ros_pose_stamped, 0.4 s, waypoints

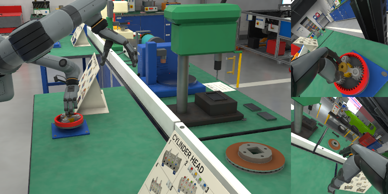R 484 -295 1255, 0 -1 -100, 87 -50 0, 96, tips 17 -13 122, 29 106 123, 6 107 125, -18 107 121. L 420 139 913, 3 -5 -100, 45 89 -3, 17, tips 15 -31 122, 26 -72 125, 6 -57 121, -14 -42 57. Base. Camera -53 -1397 1559, 48 81 -34, 86 -51 -1
right_pose: {position: {x: 0.4844, y: -0.2949, z: 1.2546}, orientation: {x: 0.865, y: 0.501, z: -0.002, w: 0.002}}
right_gripper: {position: 0.0960}
right_thumb: {thumb_x: 0.0169, thumb_y: -0.0127, thumb_z: 0.1219}
right_index: {index_x: 0.0291, index_y: 0.1060, index_z: 0.1235}
right_middle: {middle_x: 0.0056, middle_y: 0.1070, middle_z: 0.1246}
right_ring: {ring_x: -0.0180, ring_y: 0.1068, ring_z: 0.1211}
left_pose: {position: {x: 0.4198, y: 0.1388, z: 0.9132}, orientation: {x: 0.232, y: 0.972, z: -0.020, w: 0.020}}
left_gripper: {position: 0.0166}
left_thumb: {thumb_x: 0.0146, thumb_y: -0.0311, thumb_z: 0.1224}
left_index: {index_x: 0.0258, index_y: -0.0716, index_z: 0.1248}
left_middle: {middle_x: 0.0056, middle_y: -0.0568, middle_z: 0.1208}
left_ring: {ring_x: -0.0135, ring_y: -0.0424, ring_z: 0.0566}
base: {forward: 0.0000, left: 0.0000, turn_left: 0.000}

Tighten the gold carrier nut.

right_pose: {position: {x: 0.4816, y: -0.2939, z: 1.2557}, orientation: {x: 0.866, y: 0.500, z: -0.001, w: 0.002}}
left_pose: {position: {x: 0.4096, y: 0.1394, z: 0.9134}, orientation: {x: 0.446, y: 0.895, z: -0.017, w: 0.018}}
left_gripper: {position: 0.0012}
left_thumb: {thumb_x: 0.0199, thumb_y: -0.0554, thumb_z: 0.1134}
left_index: {index_x: 0.0247, index_y: -0.0551, index_z: 0.1209}
left_middle: {middle_x: 0.0056, middle_y: -0.0536, middle_z: 0.1198}
left_ring: {ring_x: -0.0133, ring_y: -0.0419, ring_z: 0.0570}
